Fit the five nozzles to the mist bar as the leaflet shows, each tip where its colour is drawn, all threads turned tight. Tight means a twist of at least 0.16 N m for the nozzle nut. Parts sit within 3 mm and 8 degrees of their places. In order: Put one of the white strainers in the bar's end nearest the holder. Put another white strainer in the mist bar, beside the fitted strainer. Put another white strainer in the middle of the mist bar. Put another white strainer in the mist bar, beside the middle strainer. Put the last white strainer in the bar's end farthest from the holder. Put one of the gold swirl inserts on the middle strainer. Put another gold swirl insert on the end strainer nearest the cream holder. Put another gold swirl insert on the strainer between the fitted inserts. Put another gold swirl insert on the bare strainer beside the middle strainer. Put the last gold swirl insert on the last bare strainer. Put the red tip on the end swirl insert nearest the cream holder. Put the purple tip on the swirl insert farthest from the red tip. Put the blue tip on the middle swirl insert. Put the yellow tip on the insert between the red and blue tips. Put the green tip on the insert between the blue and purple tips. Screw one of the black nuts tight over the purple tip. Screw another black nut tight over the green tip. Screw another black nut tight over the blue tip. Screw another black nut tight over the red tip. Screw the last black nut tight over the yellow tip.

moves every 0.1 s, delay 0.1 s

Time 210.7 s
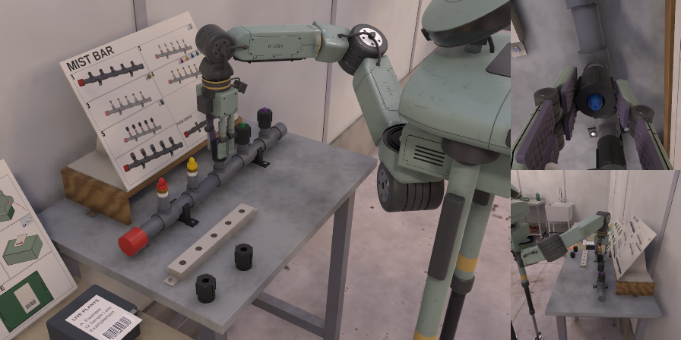C532 R480669550500600500429500571035e563623581

hold
R500500500500500500511
hold
hold
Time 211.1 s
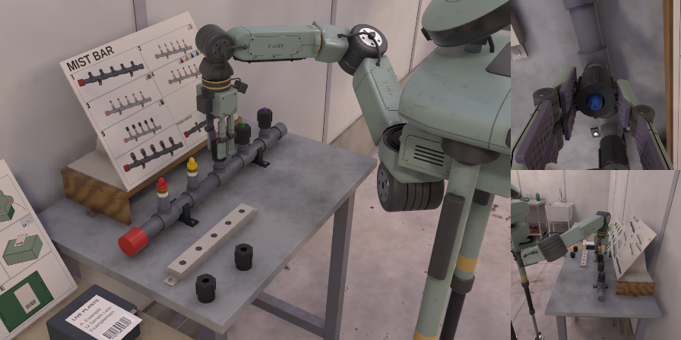C532 R480669550500600500430500572039e563623582

hold
R500500500500498500500
R500500500500483500500
R500500500500463500500
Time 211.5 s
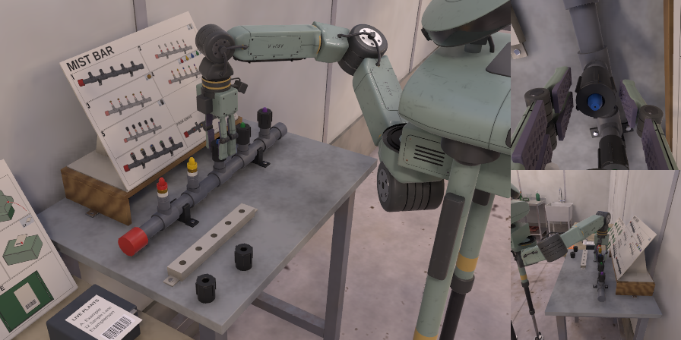C532 R480669550500600500428500570046e563623582

R500500500500450500500
R500500500500447500500e491523508
R500500500500447500500
R499500500500447500500e493515504
